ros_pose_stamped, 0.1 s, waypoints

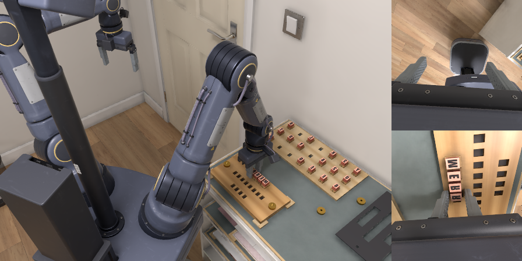R 350 -322 49, 0 0 -100, -87 50 0, 29. L 405 186 332, 0 0 -100, 0 -100 0, 110. Base. Camera -423 -508 984, 65 33 -68, 41 -91 -5
right_pose: {position: {x: 0.3498, y: -0.3223, z: 0.0489}, orientation: {x: -0.500, y: 0.866, z: -0.001, w: 0.000}}
right_gripper: {position: 0.0288}
left_pose: {position: {x: 0.4051, y: 0.1861, z: 0.3321}, orientation: {x: -1.000, y: 0.000, z: 0.001, w: 0.000}}
left_gripper: {position: 0.1100}
base: {forward: 0.0000, left: 0.0000, turn_left: 0.000}

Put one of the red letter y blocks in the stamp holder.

right_pose: {position: {x: 0.3543, y: -0.3245, z: 0.0707}, orientation: {x: -0.502, y: 0.865, z: 0.000, w: 0.000}}
left_pose: {position: {x: 0.4053, y: 0.1855, z: 0.3321}, orientation: {x: -1.000, y: 0.000, z: 0.000, w: 0.000}}
base: {forward: 0.0003, left: 0.0002, turn_left: 0.001}
